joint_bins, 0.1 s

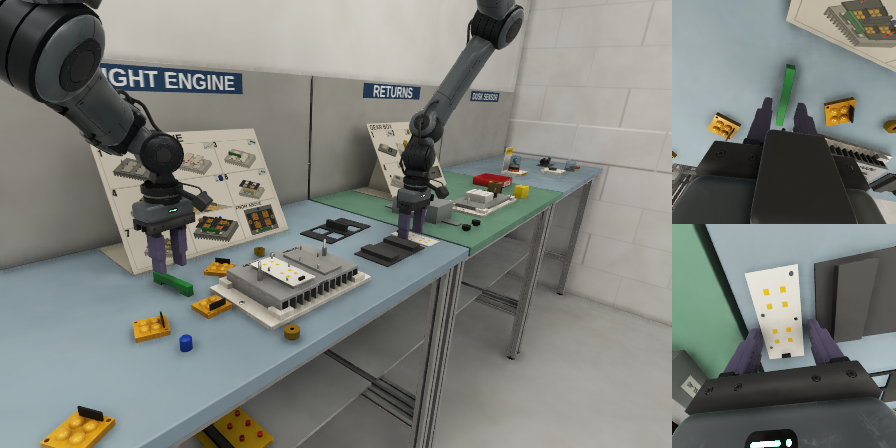R joints 21 66 -87 88 -25 -22 98, 205 -433 17, 0 0 -100, -1 100 0, 65. L joints 18 27 -48 79 -61 -54 112, 365 176 55, 0 -1 -100, 17 -99 1, 33. Torso joints 744. Base. Camera -316 488 381, 62 -72 -32, -74 -67 5

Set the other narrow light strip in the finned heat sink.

126 128 128 127 132 129 130 176 128 128 128 128 128 128 128 91 128 128 128 128
